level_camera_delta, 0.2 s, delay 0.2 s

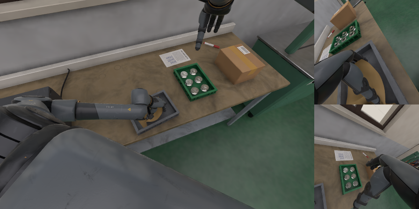R 159 281 445, 0 100 0, 41 0 91, 96, tips 17 -13 122, 29 106 123, 6 107 125, -18 107 121. L -5 690 354, -12 99 -8, -80 -14 -58, 96, tips 17 13 122, 29 -102 125, 6 -107 125, -18 -107 121. Camera 1546, 0 86 51, 100 0 0

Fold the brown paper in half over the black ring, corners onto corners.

R500500500i500500500m500500500r500500500 L504513492512499483500t500500500i501496498m500500500r500500500
